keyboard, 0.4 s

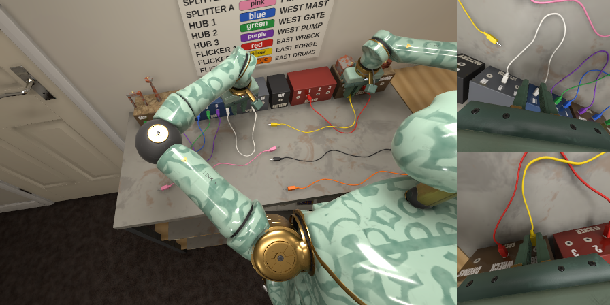R 391 639 606, -1 99 13, -99 0 -12, 11. L -21 585 516, -6 98 16, -93 0 -38, 22. Base. Camera 692, -8 86 51, 100 9 0

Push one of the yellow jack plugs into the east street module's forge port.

R> a1 r1 w5 x11
